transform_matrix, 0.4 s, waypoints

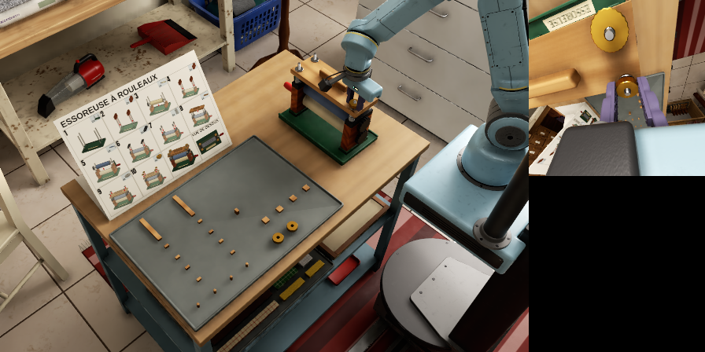R 412 173 206, 0 0 -100, -100 10 0, 26. Base. Camera -169 1056 1168, 45 -43 -78, -69 -72 0
matrix: -0.096 -0.995 -0.003 0.412 -0.995 0.096 0.000 0.173 0.001 0.003 -1.000 0.206; gripper: 0.026
base: 0.000 0.000 0.000

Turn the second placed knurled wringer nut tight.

matrix: -0.207 -0.978 -0.003 0.412 -0.978 0.207 0.000 0.173 0.000 0.003 -1.000 0.206; gripper: 0.000
